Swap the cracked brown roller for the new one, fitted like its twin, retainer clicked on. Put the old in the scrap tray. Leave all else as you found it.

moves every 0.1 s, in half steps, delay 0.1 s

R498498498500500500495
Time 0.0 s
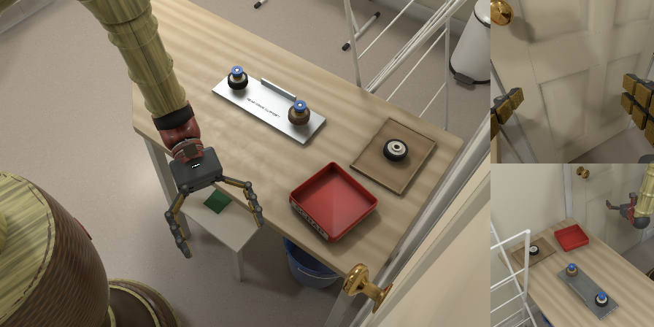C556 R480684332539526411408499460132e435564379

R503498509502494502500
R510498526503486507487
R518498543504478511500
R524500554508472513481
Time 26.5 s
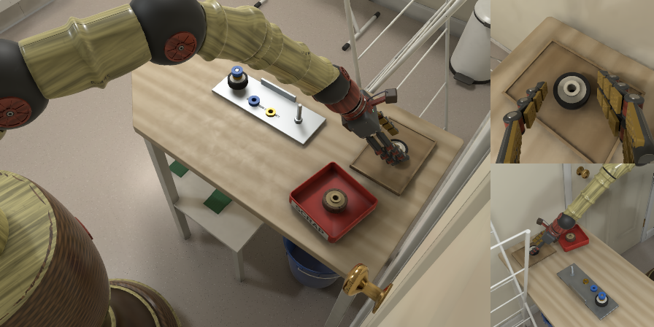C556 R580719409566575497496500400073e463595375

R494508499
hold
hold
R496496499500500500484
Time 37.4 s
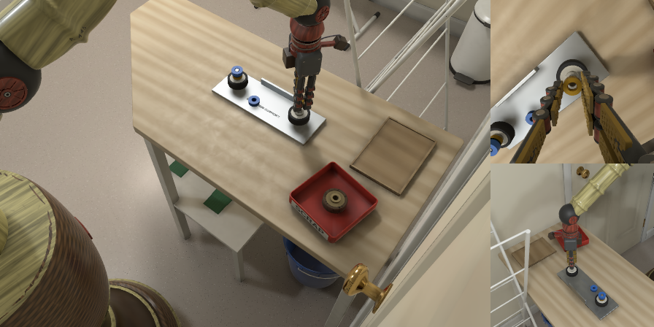C556 R524705437500600500521500402026e452575386

R498516498
R498520498500500500506
R498520500
R498518500500500498512
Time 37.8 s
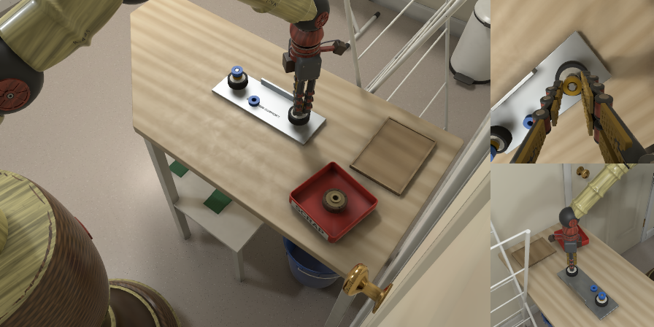C556 R524709437499600500521500402026e453578386

hold
R496500497
hold
hold
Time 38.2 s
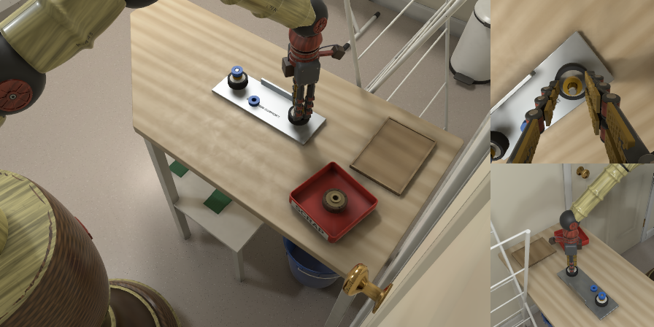C556 R524712437500600500521500402038e453580387

hold
R498472500
R491450503502500498503
R463448519503500492500
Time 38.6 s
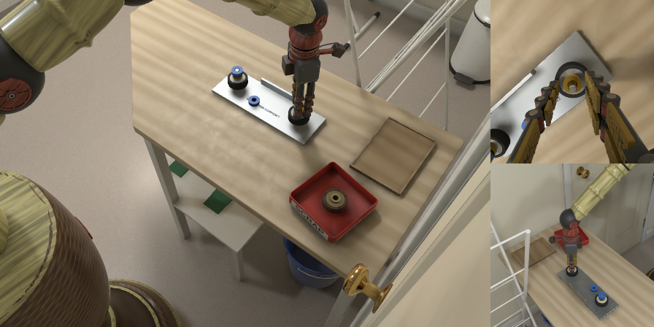C556 R524709437500600500521500402038e453579387

R430468534502500484506
R414484546503500480500
R412492550505500481509
R412502548505500481500
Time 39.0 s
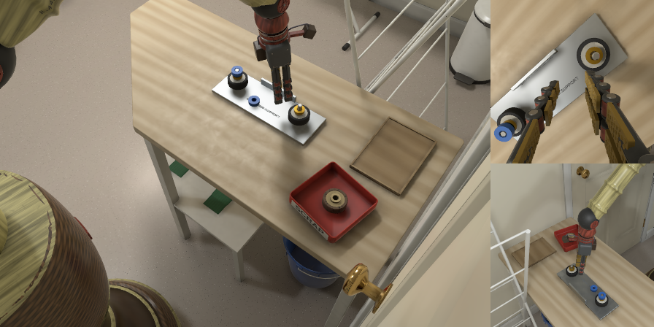C556 R509703445512599503521500402038e442565389

R421510543505498481509
R445524528502498486500
R472534512501500494500
R492524501
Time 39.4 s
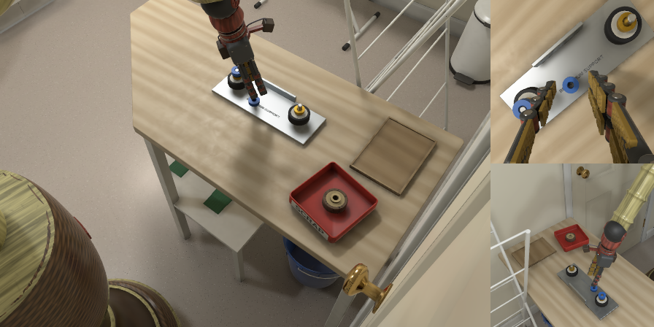C556 R494707453525597505522500403048e431560396

R500506498
hold
hold
hold
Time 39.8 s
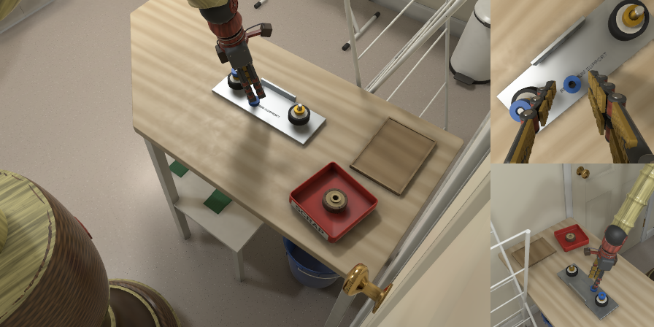C556 R494709453525597506522500402048e431562397

hold
R503496496
hold
hold
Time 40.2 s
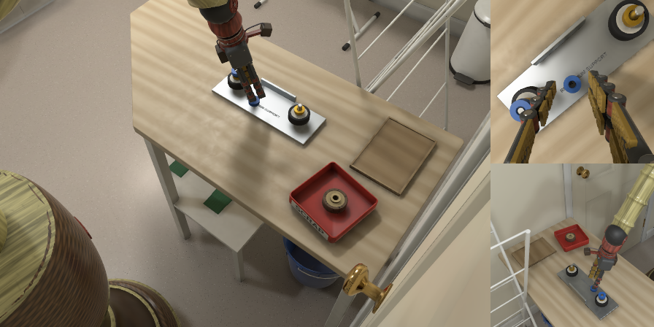C556 R494709453525597506522500402048e431562397

hold
R498522498500500500496
R496546497500502498486
R497554495
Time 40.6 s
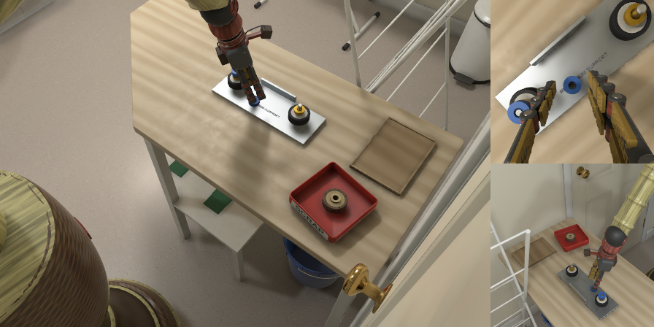C556 R494713453525597505522500402048e432563398

R498538498
R498520498
hold
hold
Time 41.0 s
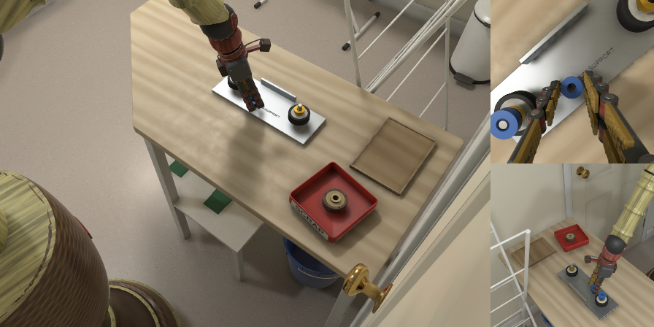C556 R494721453525597505521500402034e433570400

R499496496500500500485
hold
hold
hold
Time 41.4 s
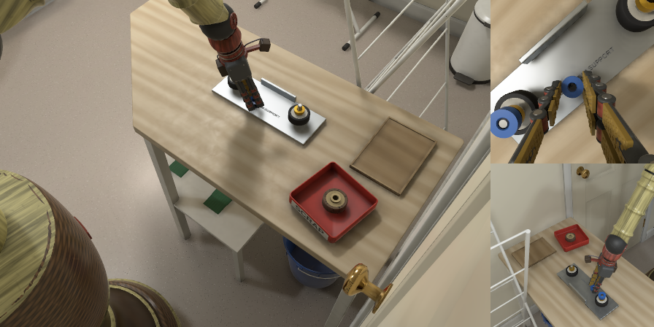C556 R494720453525597505521500402030e433569400

R500494498
R500474498
R501448496
R503424494
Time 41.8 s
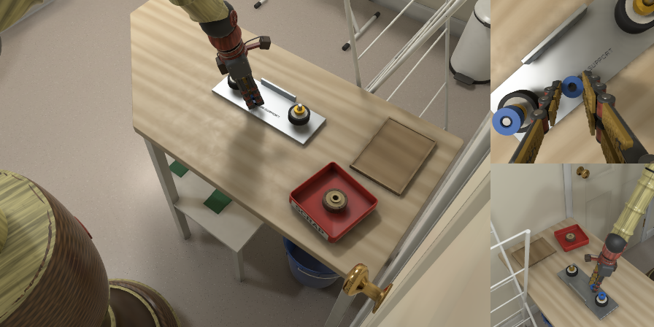C556 R494717453526597505521500402030e433568400

R510414489
R534428477
R560452462
R577476455
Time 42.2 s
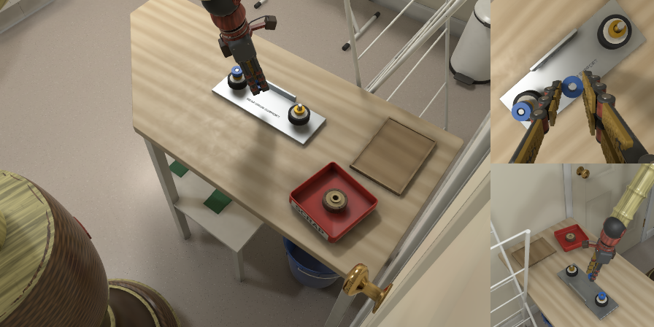C556 R499702450526597505521500402030e431558394

R582490452
R580498449
R574498452
R554504464
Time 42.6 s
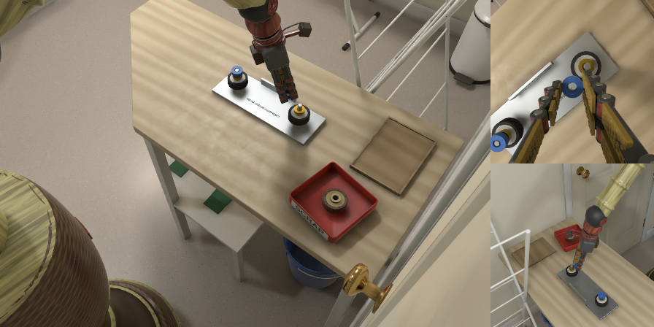C556 R517700440525597505521500402030e439560387

R534510479
R514510490
hold
hold
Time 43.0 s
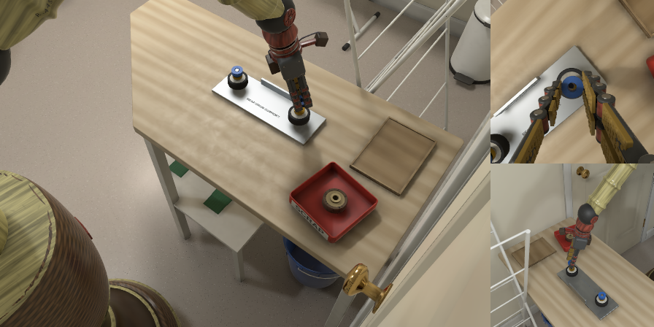C556 R523703436525597505521500402030e444563385

hold
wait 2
R498496500
hold
hold
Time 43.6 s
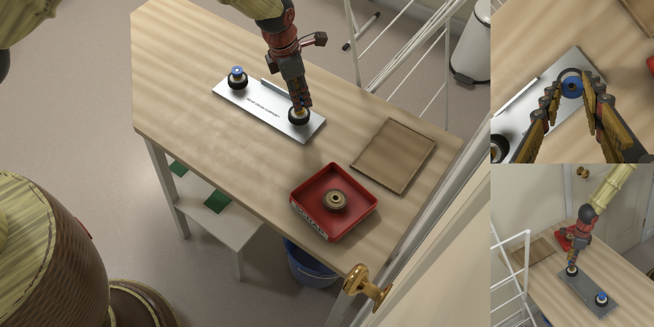C556 R523703436525597505521500402030e444563385

hold
R498500500
R496504501
R496508501
R498510500
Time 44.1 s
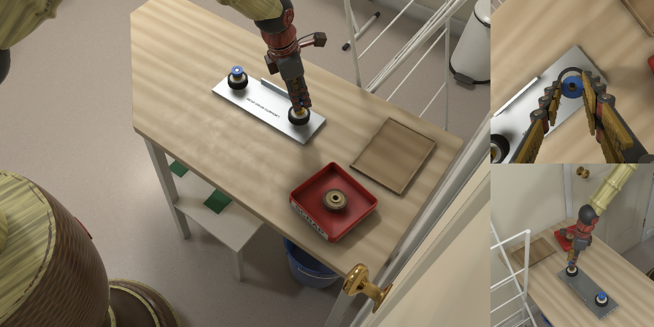C556 R523704436525597505521500402030e444564385

R500514498
R498516498
R498516498
R498514498
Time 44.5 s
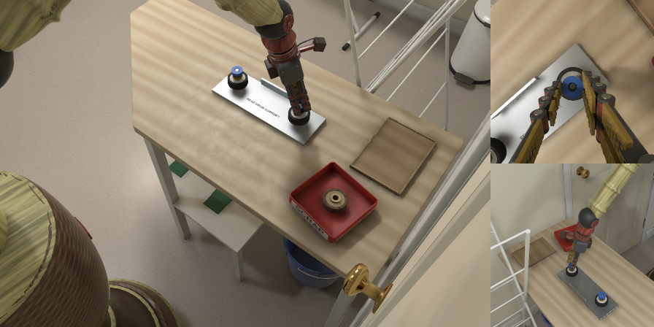C556 R523707436525597505521500402030e445566386

R496514497
R496522497
hold
hold
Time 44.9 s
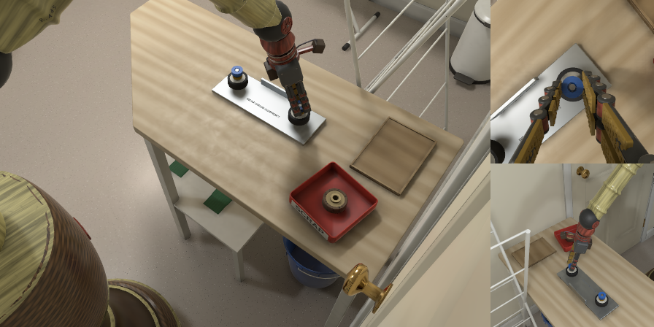C556 R523708436526596506521500402030e446567386

R498506498
R498496498
R496492497
hold
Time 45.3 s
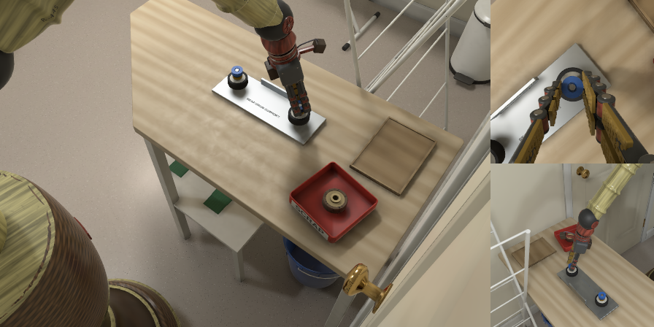C556 R523708436525597505521500402030e446567386

hold
hold
hold
R498494500500500500510
R498496500500500500514
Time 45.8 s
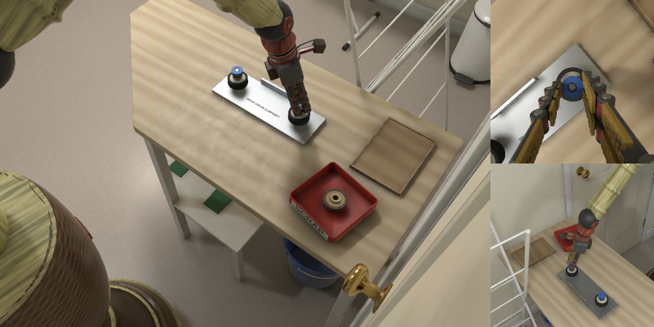C556 R523708436525597505521500402030e445566386

hold
hold
hold
hold
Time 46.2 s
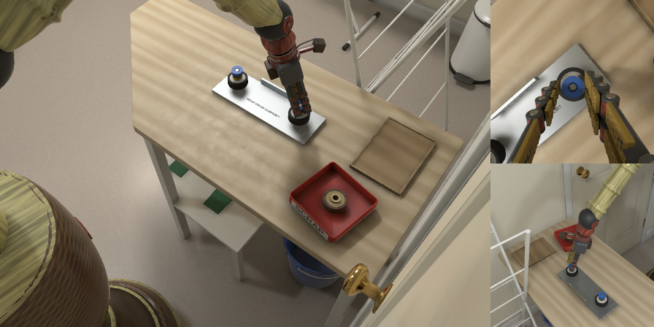C556 R523708437525597505521500402041e445567386

hold
R498494498
R496474497
R493452495500500498512
R477438493504500488500
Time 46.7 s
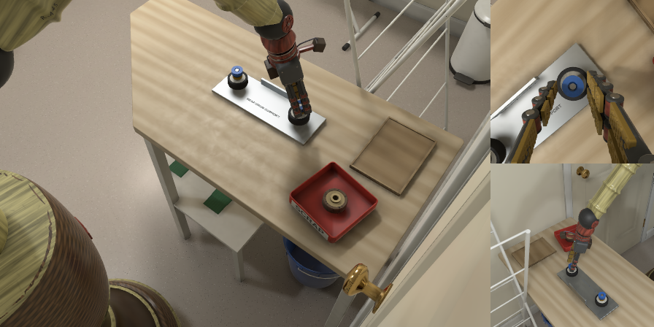C556 R523706437525597505521500402044e445565386

R457438488505500479526
R447448488504500476500
R449464490504500476500
R453476491503500478527
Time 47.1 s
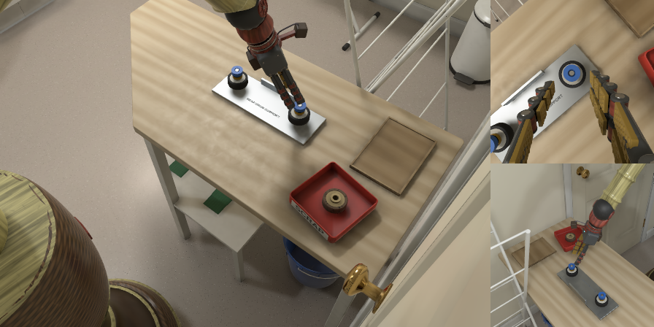C556 R515694434538592508521500402056e434551382

R453478491505500479500
R451476489506500477500
R455476487505500479508
R461478490505500482500
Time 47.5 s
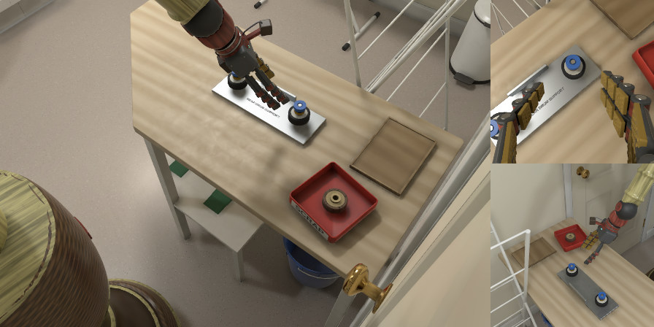C556 R505689433553584512522500402083e422547379

R473488492504500488500
R489496494
hold
hold
